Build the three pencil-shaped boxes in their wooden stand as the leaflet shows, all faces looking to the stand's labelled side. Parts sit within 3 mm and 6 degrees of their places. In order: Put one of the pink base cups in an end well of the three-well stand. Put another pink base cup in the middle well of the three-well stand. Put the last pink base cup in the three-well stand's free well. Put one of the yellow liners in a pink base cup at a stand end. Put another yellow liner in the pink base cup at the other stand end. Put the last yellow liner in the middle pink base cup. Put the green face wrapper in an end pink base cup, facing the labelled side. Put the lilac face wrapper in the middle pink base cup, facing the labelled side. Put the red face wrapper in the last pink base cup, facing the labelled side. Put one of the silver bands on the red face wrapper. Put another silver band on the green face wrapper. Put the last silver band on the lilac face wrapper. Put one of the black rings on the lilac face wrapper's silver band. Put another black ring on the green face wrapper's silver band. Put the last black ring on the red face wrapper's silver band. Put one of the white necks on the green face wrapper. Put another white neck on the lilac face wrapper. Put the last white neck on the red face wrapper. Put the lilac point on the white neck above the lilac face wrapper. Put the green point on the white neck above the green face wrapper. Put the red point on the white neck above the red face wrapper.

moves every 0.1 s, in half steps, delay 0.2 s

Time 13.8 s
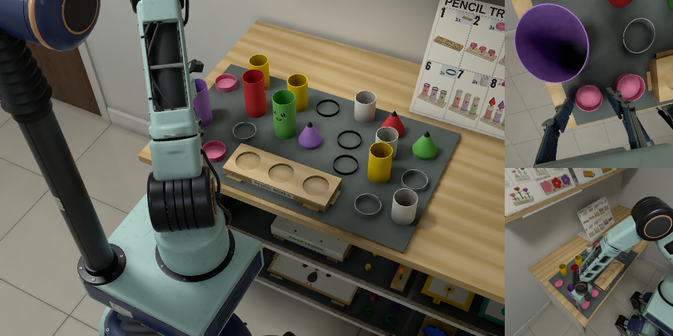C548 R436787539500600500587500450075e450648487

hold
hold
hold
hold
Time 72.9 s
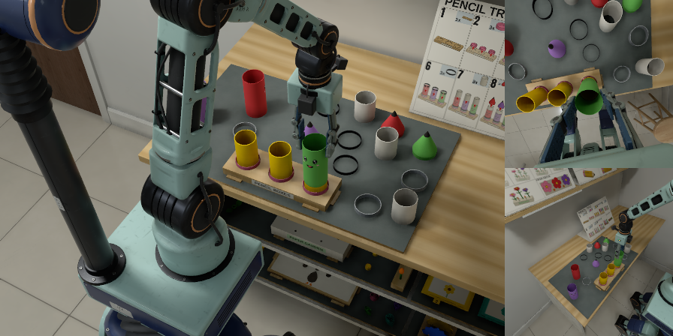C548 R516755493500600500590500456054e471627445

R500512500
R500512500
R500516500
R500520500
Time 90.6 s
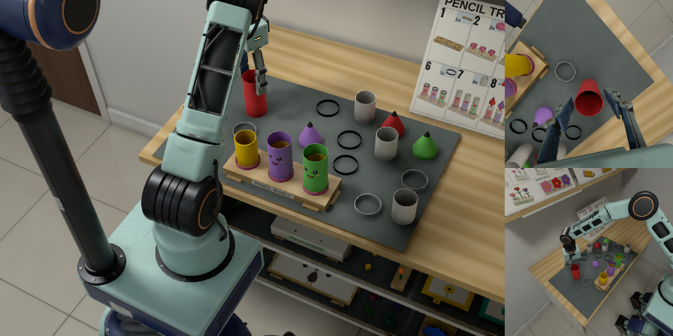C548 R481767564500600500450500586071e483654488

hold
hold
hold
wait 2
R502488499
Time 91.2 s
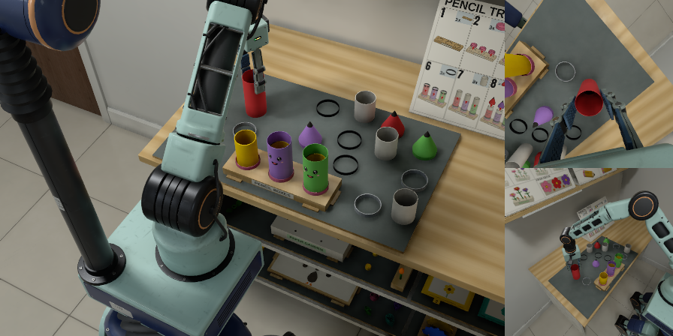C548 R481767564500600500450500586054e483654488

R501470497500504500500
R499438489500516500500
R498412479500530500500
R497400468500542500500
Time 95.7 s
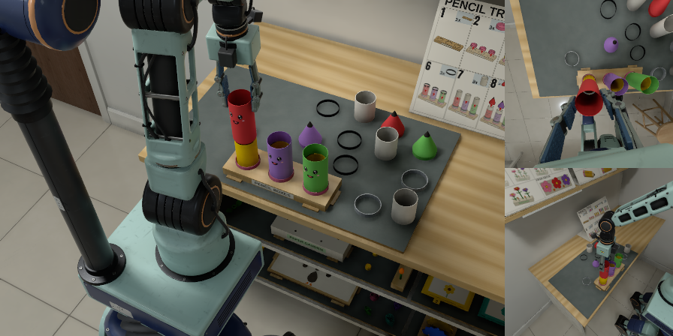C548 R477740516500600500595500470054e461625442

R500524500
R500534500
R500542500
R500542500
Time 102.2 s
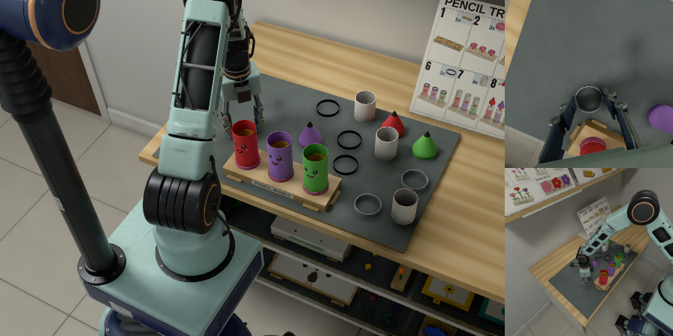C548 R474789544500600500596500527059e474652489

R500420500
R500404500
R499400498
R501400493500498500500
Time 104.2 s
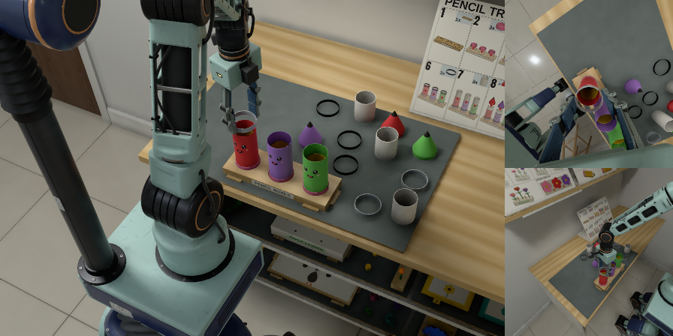C548 R477753516500600500571500571059e466627448

hold
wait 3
R500504500
R497510499
R497512499
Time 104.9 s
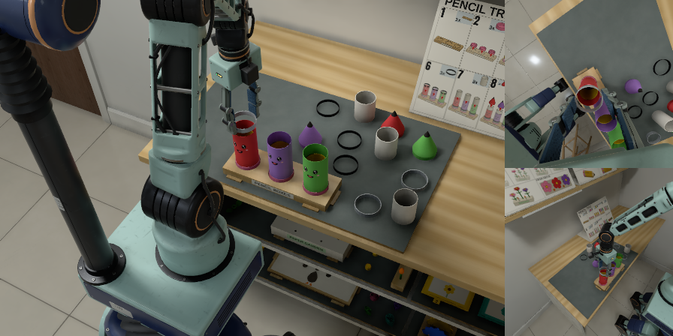C548 R477753516500600500571500571059e466627448

R497512499
R500512500
R500510500
R500510500
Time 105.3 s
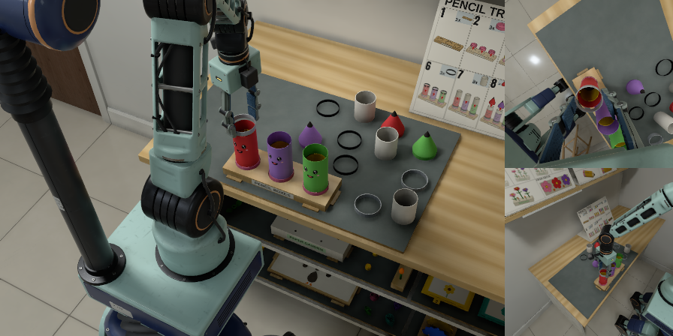C548 R476755515500600500571500571059e467627450

R500508500
hold
R500502500
hold
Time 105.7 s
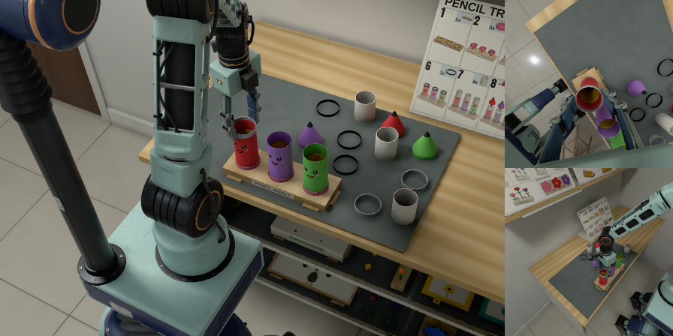C548 R476757516500600500571500571059e468628451

hold
R500508500
R500518500
R500534500
R500544500
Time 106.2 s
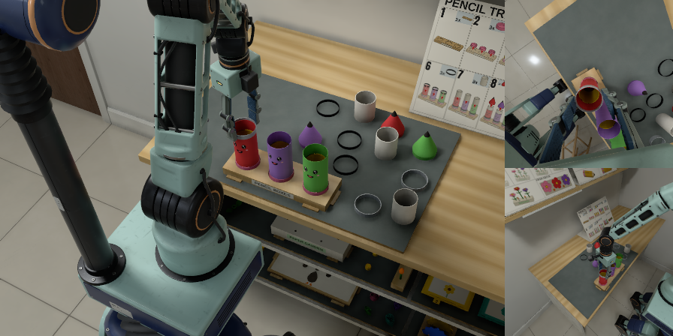C548 R476758516500600500571500571059e468628452

R500554500
R500558500
R500554500
R499550498
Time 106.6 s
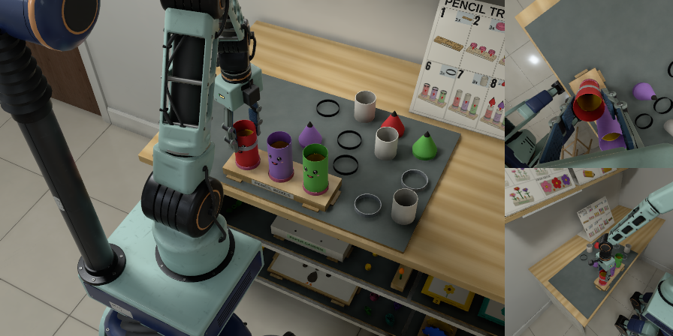C548 R476769516500600500571500571059e471631458

R499542498
R500534500
R500522500
R501514502
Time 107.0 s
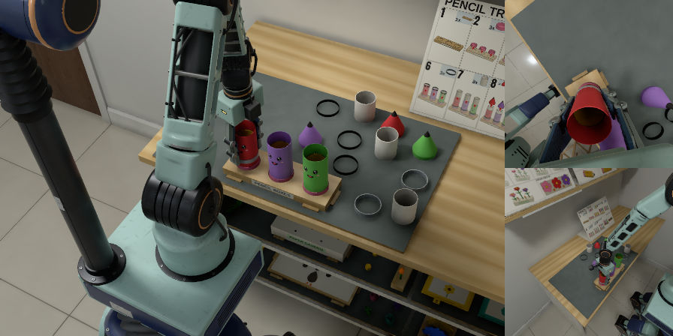C548 R476779515500600500571500571059e474635466

R500508500
hold
hold
R500502500500500500513
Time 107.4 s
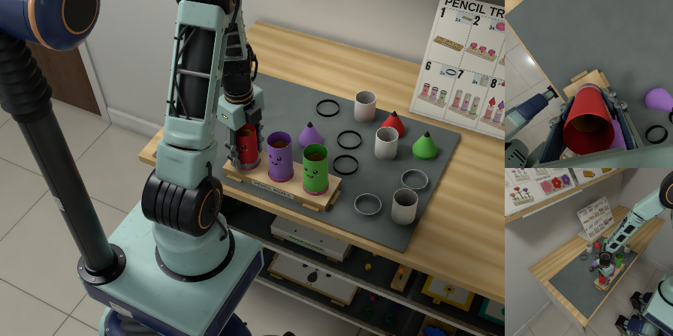C548 R476782516500600500571500571059e475637469

hold
hold
R500498500
R500492500
R500480500
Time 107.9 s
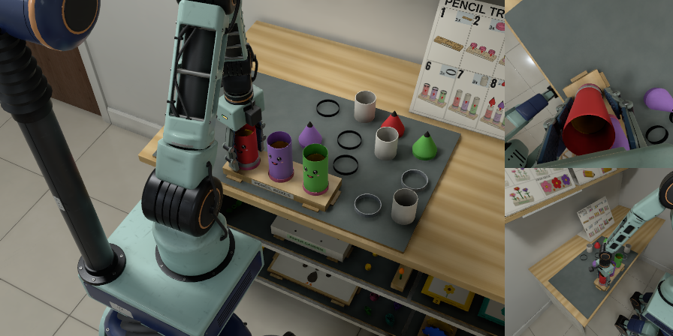C548 R476782516500600500571500571072e475637470

R500454500
R500422500
R500400500
R502394499
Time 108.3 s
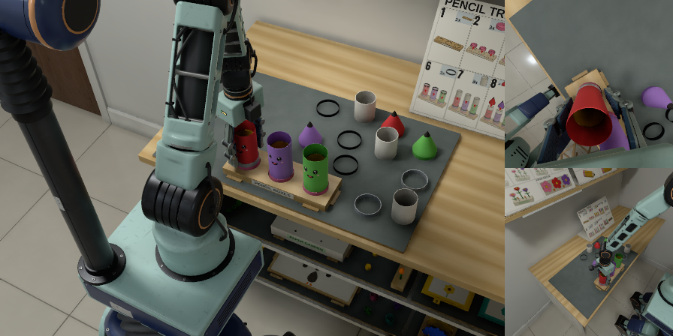C548 R476777516500600500571500571072e474635466

R511402495500500500503
R525418488
R548446476498500501500
R574472464
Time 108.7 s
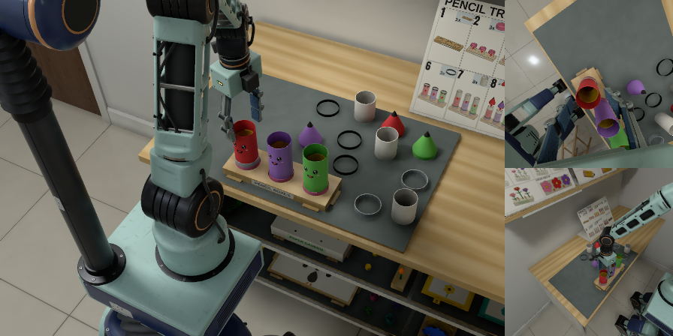C548 R477755515501600501571499571073e467627449

R590492456
R599500451
R600500449
R598500449
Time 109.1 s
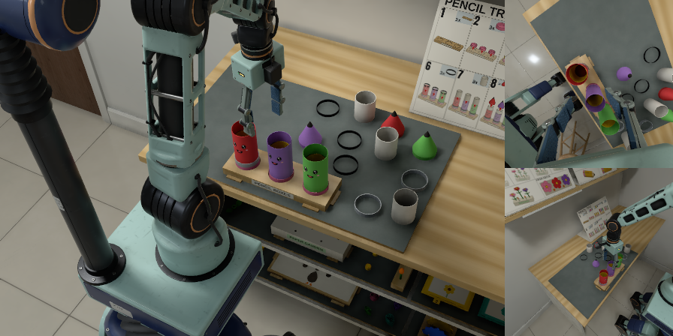C548 R491747508500600501571499571075e465625441

R599500451
R600502450
R600510449
R594526451
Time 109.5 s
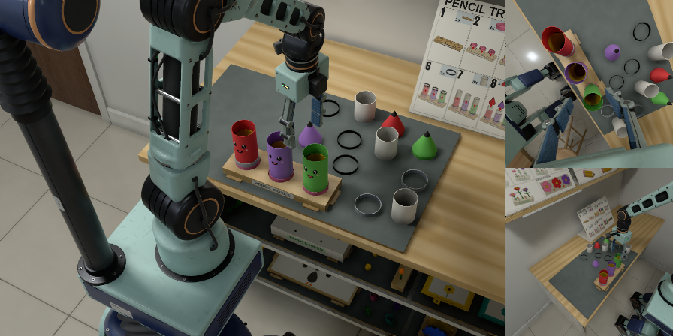C548 R513747497500600501571500571075e470626440

R586546457
R580566463
R565582468
R547592477499500498500
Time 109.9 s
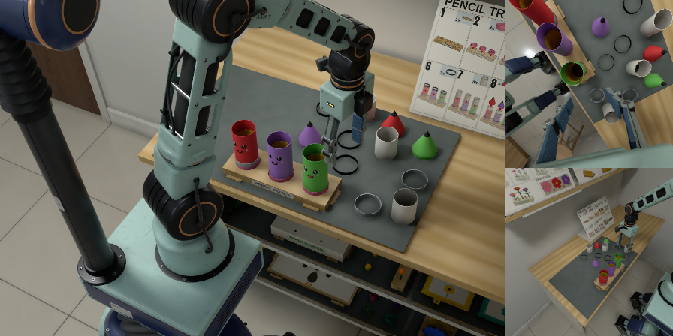C548 R533753486500600501571500571075e480628442

R527588487
R511576495
R502556499
R500532500
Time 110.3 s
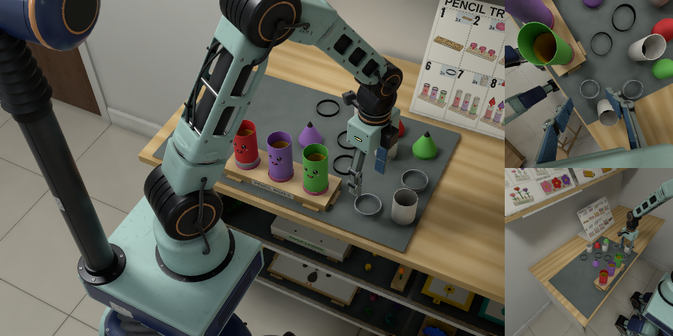C548 R544771480499600500571501571075e496636448

R498516501
R498506501
R500504500
hold
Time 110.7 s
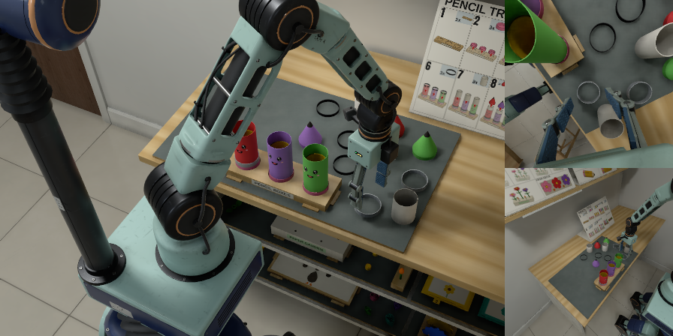C548 R545780480500600500571500571075e501640451

hold
hold
R500508500
R500516500
R499530498
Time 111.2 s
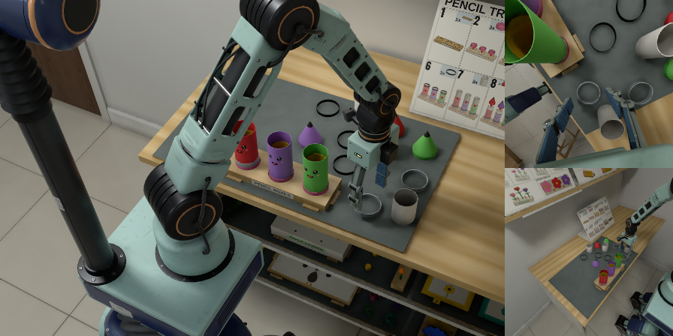C548 R545780480500600500571500571075e501640451

R499540498
R500534500
R501522502
R500510500
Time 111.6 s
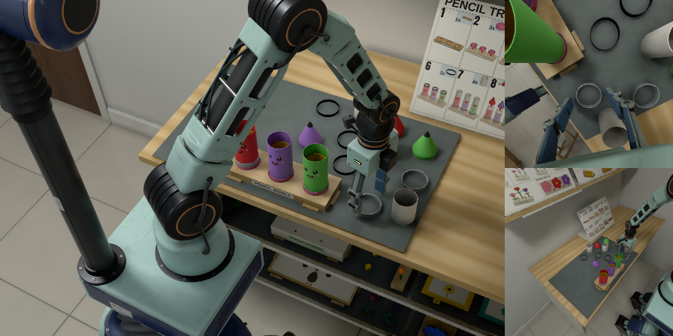C548 R544786480500600500571500571075e505643453

R500504500
hold
R500500500500500500480
hold
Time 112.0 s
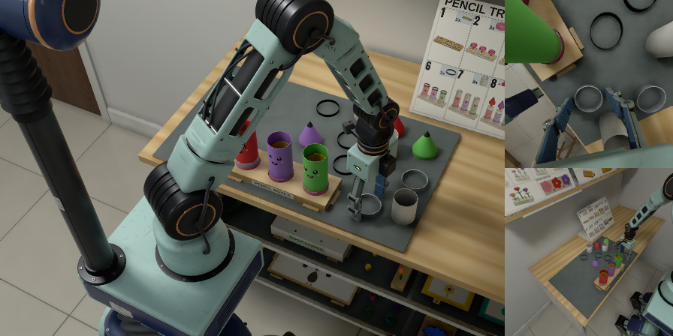C548 R545789480500600500571500571075e506645454

hold
hold
hold
hold
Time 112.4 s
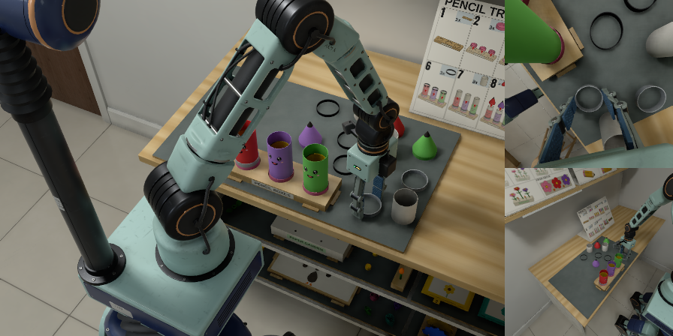C548 R545789480500600500571500571058e506645454

R500500500500500500496
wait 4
R500488500
R500472500
R500442500
R500416500
R500400500
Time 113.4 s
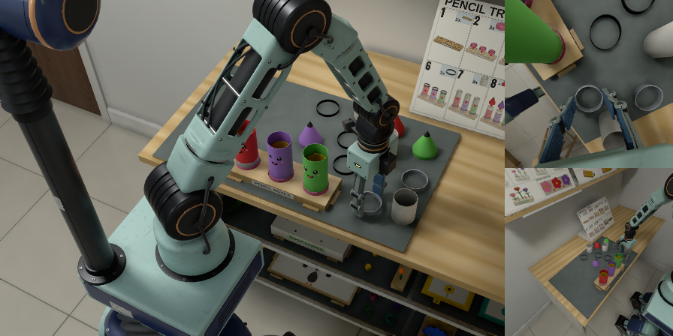C548 R545786480500600500571500571058e505643453

R495396503499498503500
R480398510499494503500
R463408516498490501500
R442424527500484500500
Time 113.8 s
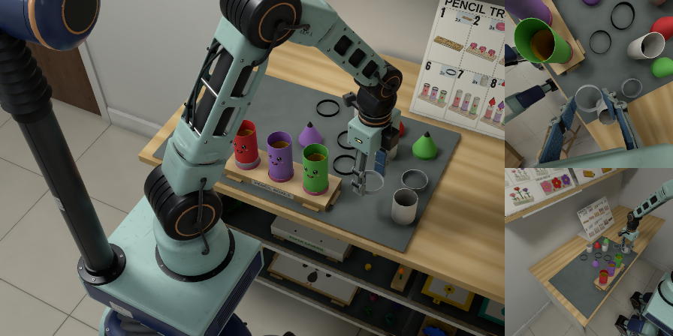C548 R544766480501600500570499571058e493634446

R423446534501480502500
R412472539499478503500
R412490539499478503500
R428498531499482503500
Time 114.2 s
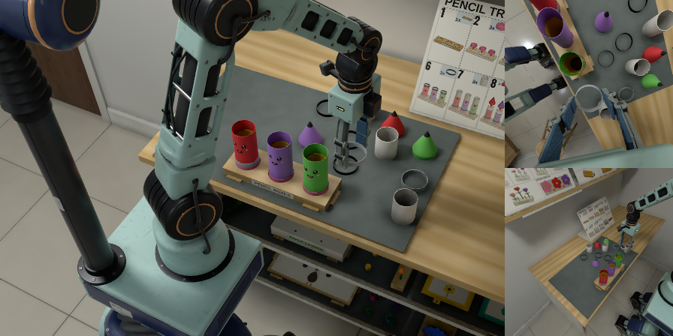C548 R532749486501600501562499578058e478627440

R450502520501486502500
R472512512
R487520506
R497520504500498500500
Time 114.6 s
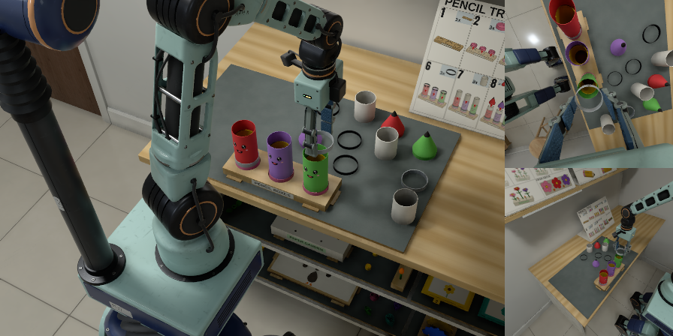C548 R517748492500600500551500586058e471626439

R500514500
R500508500
R500504500
hold
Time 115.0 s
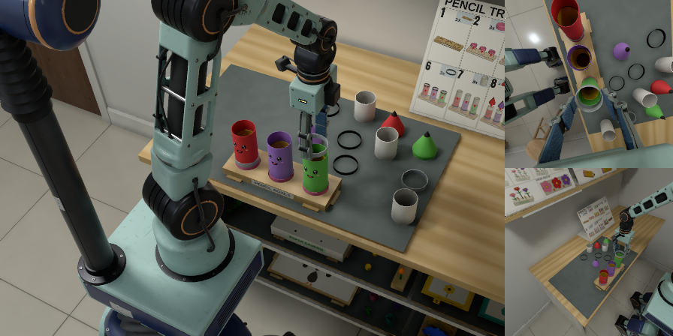C548 R515752493500600500549500587058e473626441

hold
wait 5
R502506499
R502510499
R502512499
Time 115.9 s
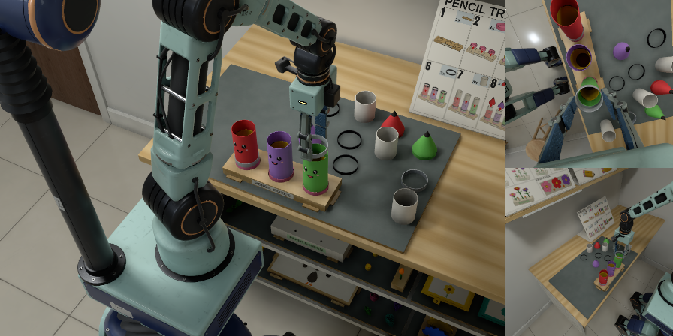C548 R515753493500600500549500587058e473626441

R503512501
R503510501
R500510500
R500510500
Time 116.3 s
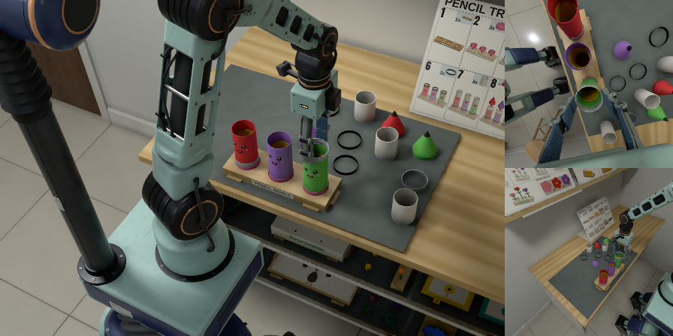C548 R516755493500600500549500587058e475627442

R500508500
R500504500
hold
hold
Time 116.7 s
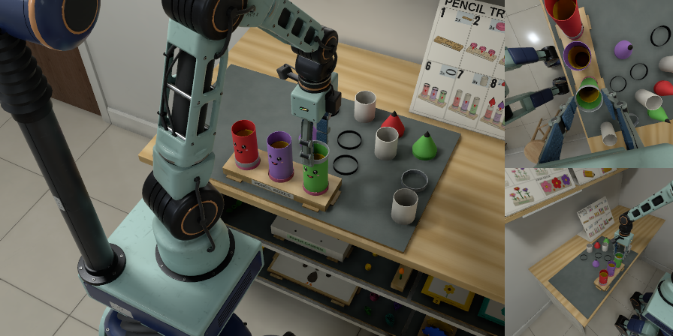C548 R516757493500600500549500587058e476627443

R500510500
R500520500
R500532500
R500544500
R500554500
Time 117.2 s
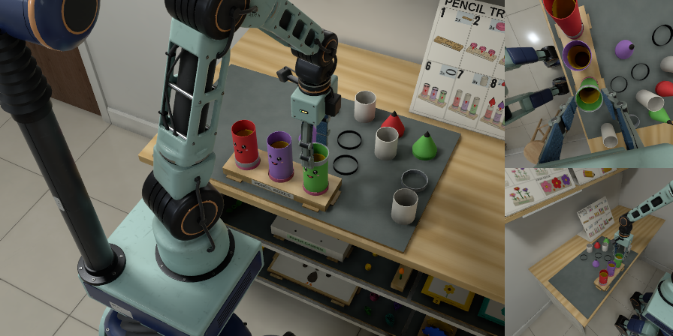C548 R516759493500600500549500587058e477628444

R500556500
R500556500
R500550500
R500542500
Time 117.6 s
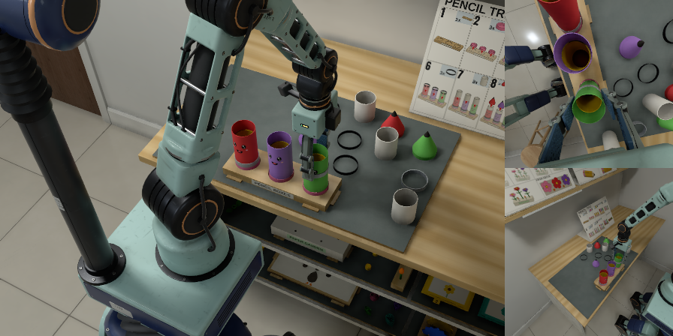C548 R516770493500600500549500587058e484631450

R500534500
R499524498
R499514498
R500506500
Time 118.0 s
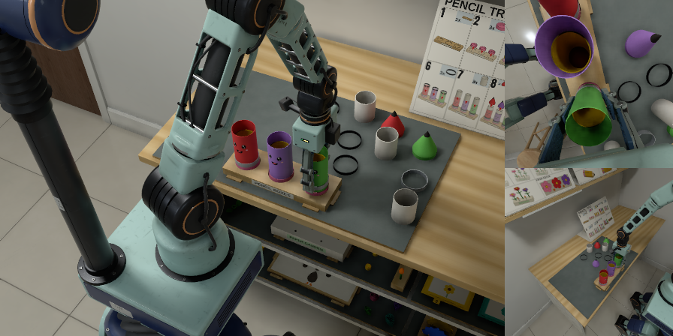C548 R516780493500600500549500587058e489635455

hold
hold
R500500500
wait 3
R500500500500500500513
hold
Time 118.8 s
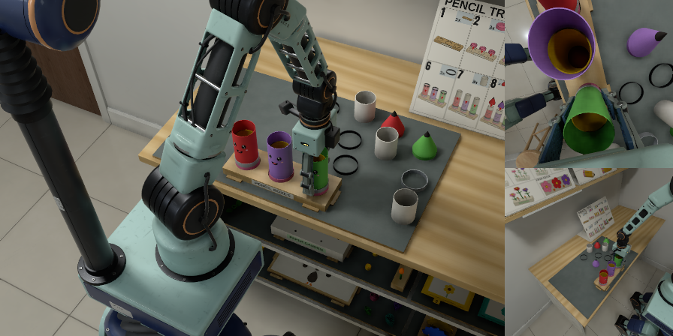C548 R516781493500600500549500587058e490636456

hold
hold
R500496500
R500484500
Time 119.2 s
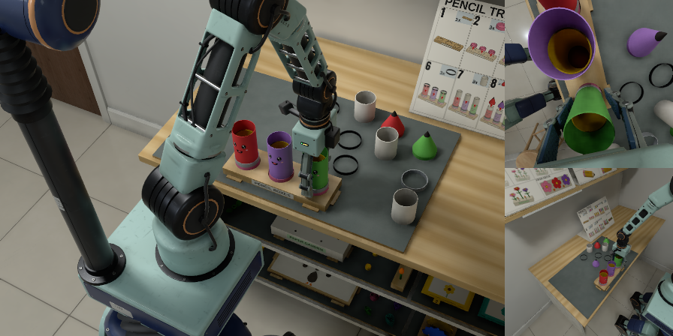C548 R516781493500600500549500587072e490636456

R501462502
R501432502
R500406500
R500396500
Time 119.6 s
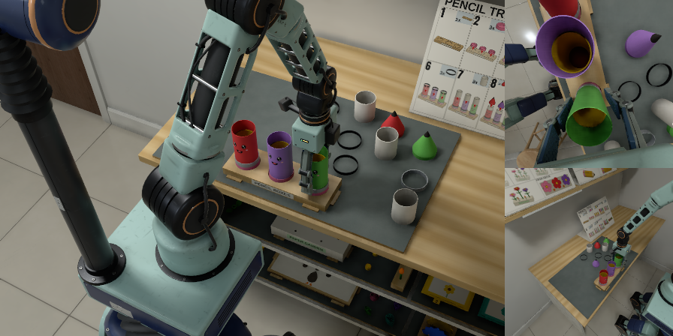C548 R516777493500600500549500587072e488634454

R507404501500500500503
R524426504
R546454504499500503504
R577480507
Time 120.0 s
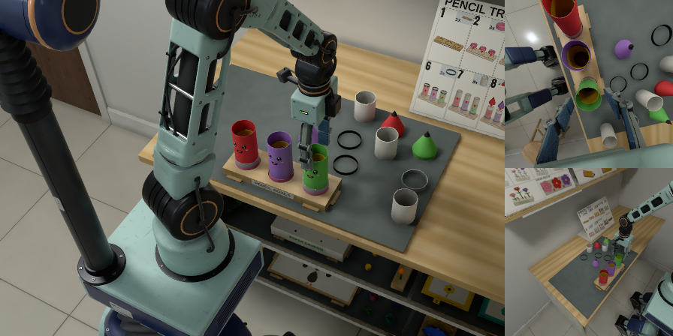C548 R516757493501600501549499587072e476627442

R597496508
R606502508
R608506507
R607516509
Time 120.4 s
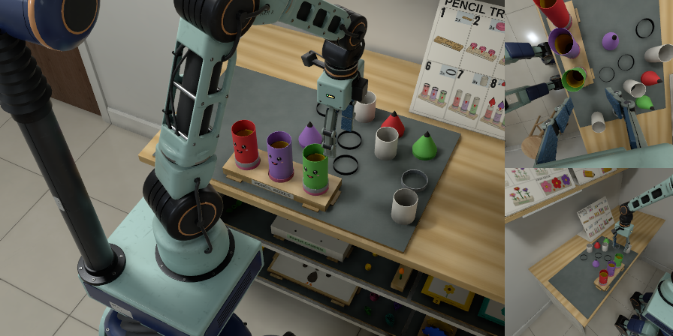C548 R531750494500600500549500587076e482629444

R605534509
R592554506
R583572506
R571584507
